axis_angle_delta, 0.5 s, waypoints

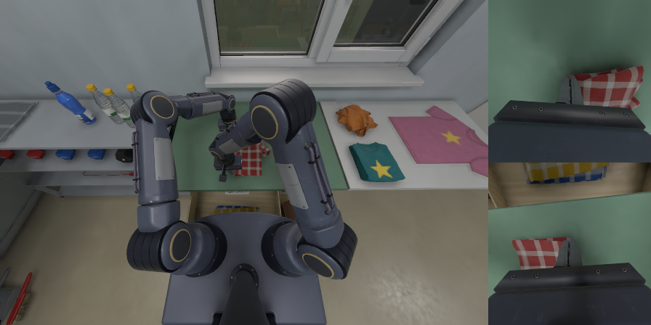R 378 56 796, 5 -10 -99, 0 99 -10, 2. L 582 57 797, -5 -10 -99, 0 -99 10, 2. Base. Head 0 60. Camera 40 1 1480, 50 0 -87, 0 -100 0

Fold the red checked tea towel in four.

right position: 0.0 1.1 -1.3; rotation: 0.93 -0.36 0.02 0.1; gripper: 0.1
left position: -0.1 1.0 -1.3; rotation: 0.90 0.18 -0.39 0.1; gripper: 0.0
base: 0.0 0.0 0.0
